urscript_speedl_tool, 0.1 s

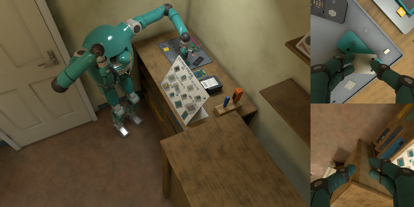R -274 1040 880, 20 97 -16, 50 4 87, 22, tips 0 -20 145, 12 19 146, -12 19 147. L 193 1385 1423, 0 100 0, -42 0 -91, 28, tips 0 24 146, 12 -22 147, -12 -22 147. Base. Camera 2275, -2 82 58, 100 3 0

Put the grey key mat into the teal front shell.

speedl(in_tool([0.000, 0.000, 0.000, 0.00, 0.00, 0.00]), a=5) # right
rq_move(210) # right
set_thumb([0.000, 0.000, 0.000]) # right
set_index([0.000, 0.000, 0.000]) # right
set_middle([0.000, 0.000, 0.000]) # right
speedl(in_tool([0.066, 0.068, 0.003, 0.03, -0.04, -1.56]), a=5) # left
rq_move(227) # left
set_thumb([0.000, 0.000, 0.000]) # left
set_index([0.000, 0.000, 0.000]) # left
set_middle([0.000, 0.000, 0.000]) # left
set_base([0.000, 0.000, 0.00])
